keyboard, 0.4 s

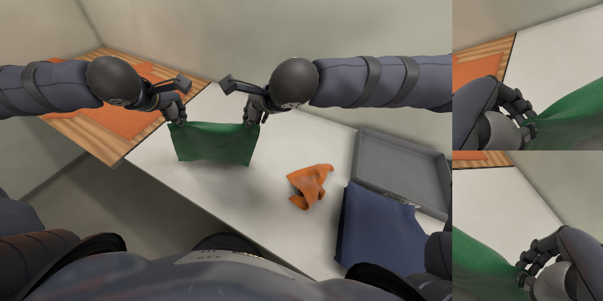R 69 326 331, -12 99 0, 2 1 100, 1, tips 19 46 122, 25 61 126, 4 62 125, -12 54 121, -28 56 109. L -137 326 336, 13 99 -1, -2 0 -100, 1, tips 17 -45 121, 21 -63 125, 4 -61 124, -12 -56 122, -28 -59 109. Base. Head 6 54. Camera 563, 0 81 58, 100 0 0

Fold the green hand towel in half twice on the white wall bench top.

R> d4 f31 w9 k3 e2 x1 L> d4 f31 w15 k4 e1 x1
